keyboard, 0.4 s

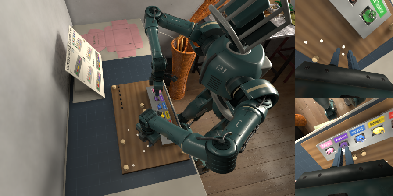R 56 816 691, 0 100 1, 1 1 -100, 9. L 6 843 405, 1 100 -1, 68 -1 -73, 24. Base. Camera 914, 0 78 62, 100 0 0

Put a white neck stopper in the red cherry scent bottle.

R> s1 x2 L> f5
